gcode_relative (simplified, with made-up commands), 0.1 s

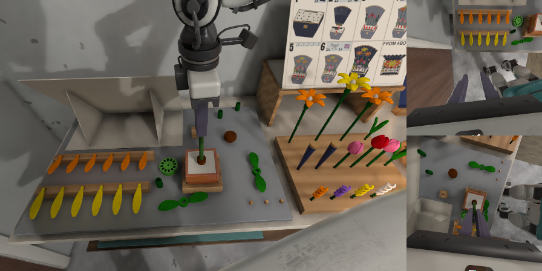R 429 -137 1001, 0 0 -100, -97 24 0, 11. L 335 300 1103, 0 0 -100, -17 -99 0, 38. Base. Head -22 49. Camera 142 -29 1332, 61 -24 -76, -37 -93 0

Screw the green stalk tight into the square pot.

T1 G91 G1 X0.0 Y0.0 Z0.0 A0.0 B0.0 C0.0 S25.5
